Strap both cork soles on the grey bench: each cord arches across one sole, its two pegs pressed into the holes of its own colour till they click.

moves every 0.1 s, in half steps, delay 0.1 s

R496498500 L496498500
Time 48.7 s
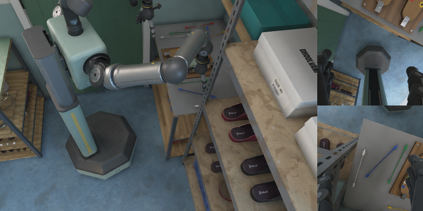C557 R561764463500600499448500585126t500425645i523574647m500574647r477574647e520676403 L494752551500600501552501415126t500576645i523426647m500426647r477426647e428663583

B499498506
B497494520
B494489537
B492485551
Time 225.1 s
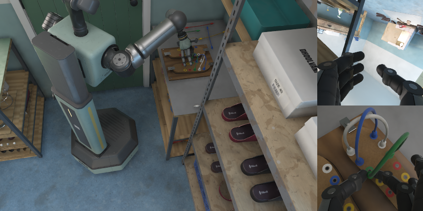C557 R569808545547582466457487410006t500487644i523577645m500511646r477578645e531706511 L332880508449506414583530453022t500521645i523481647m500481647r477481647e366801583

R506506492500500502500m500452460
R506506492
R506508492
R504508492502500500500
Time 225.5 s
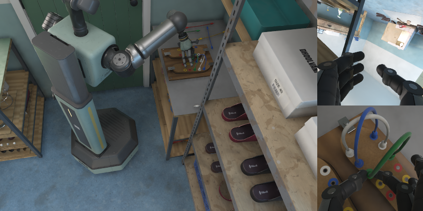C557 R570810544546582466457487411005t500488644i523577645m500511646r477578645e532707510 L332880508449506414583530453022t500521645i523481647m500481647r477481647e366801583

R502508496
R500508498
R500508498
R500508498
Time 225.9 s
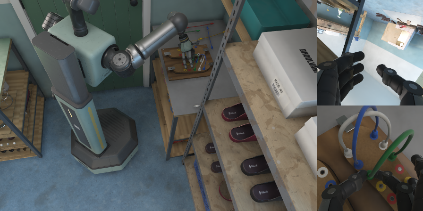C557 R571812544546582466457487410005t500488644i523577645m500511646r477578645e533708510 L332880508449506414583530453022t500521645i523481647m500481647r477481647e366801583

R498508498
R498508498
R500510498
R500514498
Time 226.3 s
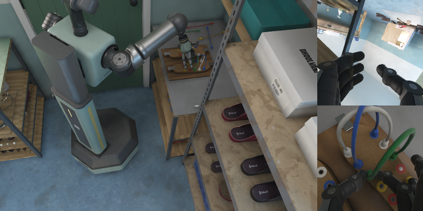C557 R570813544546582467457488410005t500488644i523577645m500511646r477578645e533709510 L332880508449506414583530453022t500521645i523481647m500481647r477481647e366801583

hold
R502500498
R502500498
hold
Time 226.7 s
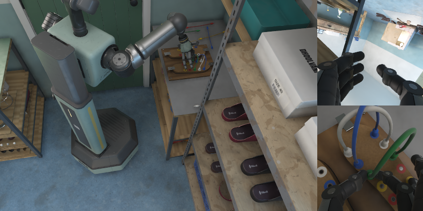C557 R571813544546582466457487410005t500488644i523577645m500511646r477578645e533709510 L332880508449506414583530453022t500521645i523481647m500481647r477481647e366801583

hold
hold
hold
R500506496t500534478m500449454
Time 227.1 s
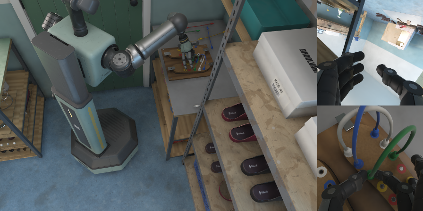C557 R571813544546582466457487410005t500488644i523577645m500511646r477578645e533709510 L332880508449506414583530453022t500521645i523481647m500481647r477481647e366801583

R500514496t500536475m500447449
R500520498t500536474m500447448
R500526498
hold
